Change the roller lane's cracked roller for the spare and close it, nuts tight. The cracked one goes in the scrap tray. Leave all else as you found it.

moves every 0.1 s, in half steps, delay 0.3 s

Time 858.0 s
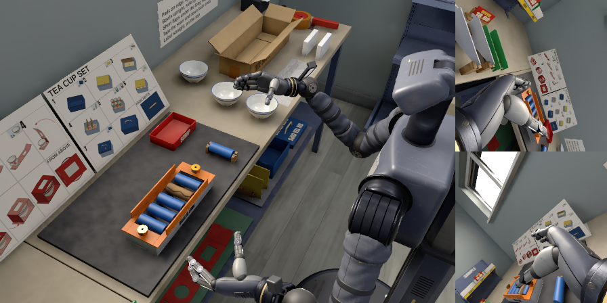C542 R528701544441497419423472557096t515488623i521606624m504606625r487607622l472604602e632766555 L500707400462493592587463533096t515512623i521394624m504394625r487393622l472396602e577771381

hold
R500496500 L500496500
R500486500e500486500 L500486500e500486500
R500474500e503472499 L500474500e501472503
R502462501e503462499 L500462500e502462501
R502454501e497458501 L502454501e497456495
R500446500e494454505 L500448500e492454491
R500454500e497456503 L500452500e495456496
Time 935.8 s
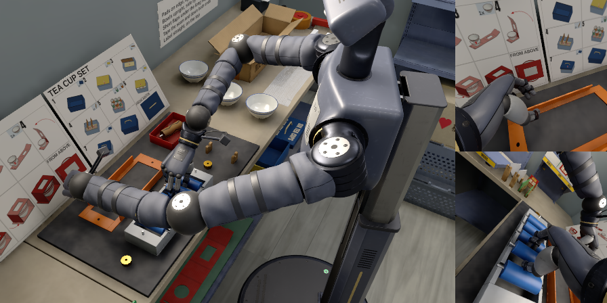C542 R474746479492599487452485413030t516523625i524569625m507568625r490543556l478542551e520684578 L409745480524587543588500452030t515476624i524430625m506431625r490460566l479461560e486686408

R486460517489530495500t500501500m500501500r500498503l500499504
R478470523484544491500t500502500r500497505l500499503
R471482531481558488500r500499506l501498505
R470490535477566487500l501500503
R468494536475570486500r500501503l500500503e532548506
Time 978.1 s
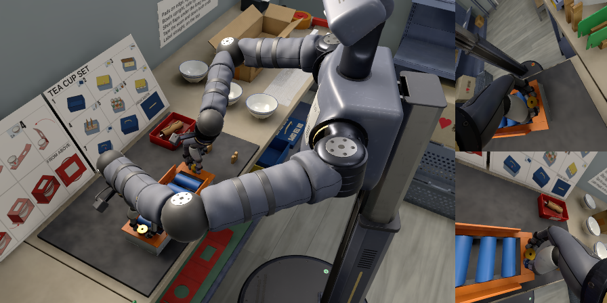C542 R484742499505598479471522593020t514530624i524564625m506566625r490543556l478542551e509679562 L452742440482598511413479544020t516470624i524435625m506436625r490457556l478458551e485666391

L502500501498508499500t498486496i499506499
Rt504515495i498493498m500492497 Lt498488496m501506497
Lt498486496m501507497
Lt498484495i499507498
R500500500500498500500t502511497i499495498m500495498 Lt499488497i499505499m500506498
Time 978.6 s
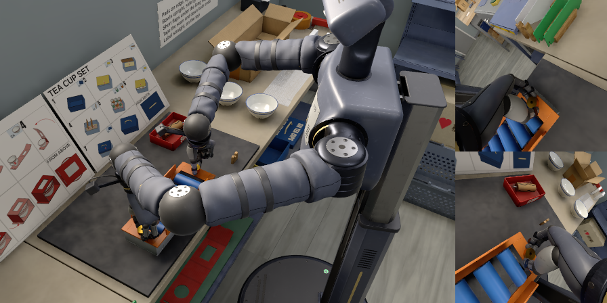C542 R485742499498598479508521597020t515530624i524564625m506566625r490543556l478542551e508679558 L451742440487598516436479574020t515470624i524435625m506435625r490457556l478458551e485665392

R500498500500494500500t500503500i500498500m500499500 L502500501500494500500t500496499i500501499m500502499
R500498500497480501500t499499500i500501500m500501500 L502498501501478503500t500501500i500499500m500499500
R496496501494440500500t499498500i500502500m500502500 L503496503503440505500t500502500i500497500m500498500
R496494501492402498500t499497500i500503500m500504500e507462538 L505494504504402508500t501503500i500496500m500497500e509506478
R496492501492386498500t500497500i500504500m500504500 L503492503504388508500t501504500i500495500m500496500
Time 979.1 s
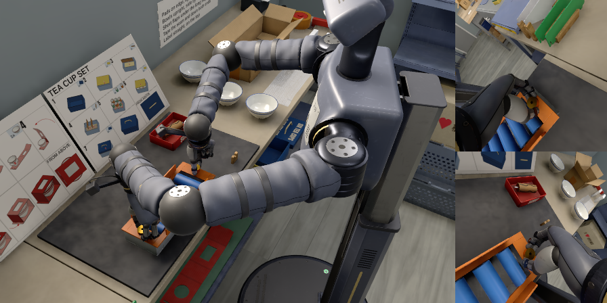C542 R485742499499598479504521598022t516529624i524565625m506566625r490543556l478542551e508679558 L452742440486598515433479571022t514471625i525435625m507435625r490457556l478458551e485665393

R496492499495384496500t500497500m500502500 L501492503504386508500t501504500i499497500r500502503l500500503e516504461
R497494497497386495500r500498504l500499503 L501494504500386506500r500502506l500501503e519500460
R497496495497386495500r500499504 L500496506498386506500t500501500r500502505l501502506
R499498496499386497500r500498507l501498506e520474538 L498498506499384504500r500500502l500501503e518496464
R499498496500386500500 L497498503500386500500r500500502l500500503
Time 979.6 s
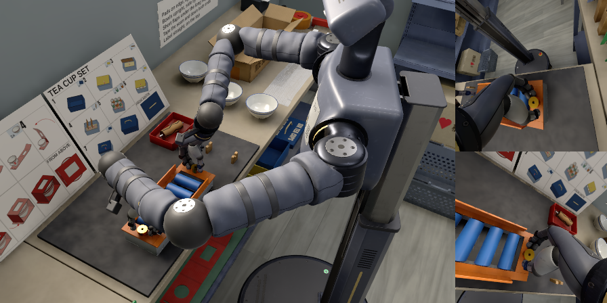C542 R484740499522596484424527559031t515524624i524570625m506570625r490543556l478542551e510671568 L452741440473596496405472487032t515477625i524429625m507430625r490459558l478458553e488667386

R502498494500388500500r500499505l500500503e514476523 L495498503500388500500r500500502l500500502
R504500495500390500500r500500502l500500502 L496500501500390500500r500501503
R503500497500396500500r500500502e502470507 L496500501502396501500r500500502
R503500497500402500500 L496500501502402501500r500500502l501500501e517486474
R503498497500404500500l500500501 L496500499500404500500
